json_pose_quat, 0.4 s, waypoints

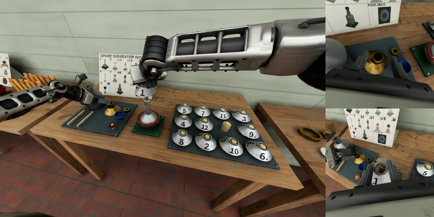R 509 189 249, 62 45 -64, 59 -81 0, 37. L 544 458 92, 67 -35 -65, -46 -89 1, 60. Camera 123 20 445, 75 18 -63, 23 -97 0
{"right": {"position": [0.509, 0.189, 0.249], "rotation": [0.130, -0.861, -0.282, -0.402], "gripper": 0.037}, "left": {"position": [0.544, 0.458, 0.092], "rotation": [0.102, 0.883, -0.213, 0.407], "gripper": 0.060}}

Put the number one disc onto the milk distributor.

{"right": {"position": [0.508, 0.187, 0.158], "rotation": [0.130, -0.861, -0.283, -0.401], "gripper": 0.028}}
